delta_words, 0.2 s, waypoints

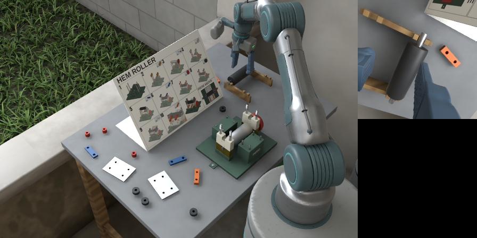R 200 1075 1357, -8 100 4, -80 -8 60, 57. Base. Camera 1189, -2 72 70, 100 3 0

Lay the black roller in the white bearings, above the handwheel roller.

R right 8 down 24 away 37 tipaway 1 cw 8 B500500500
